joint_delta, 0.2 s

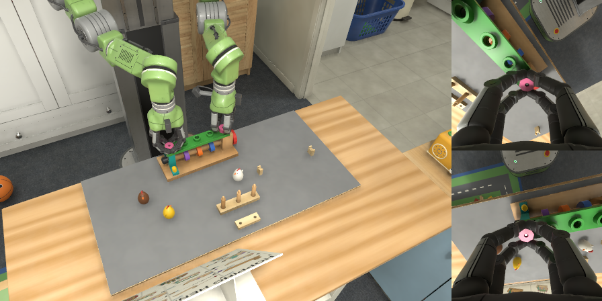R joints -17 -30 85 46 45 -127 -19, 448 -88 111, 0 -1 -100, 16 99 -1, 0, tips 19 -7 146, 18 5 145, -18 5 146, -18 -6 146. L joints -17 -24 69 62 52 -138 31, 444 85 110, 0 0 -100, -78 63 0, 0, tips 18 6 146, 18 -6 147, -18 -5 146, -18 7 146. Torso joints 763. Base. Camera 1131 -249 869, -59 30 -75, 43 90 2

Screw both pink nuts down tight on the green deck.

R501487543452485527758500t499508496i500489495m500487493r500513494 L500519462533521471248500t499493497i500513494m500512494r500488495 B500500500
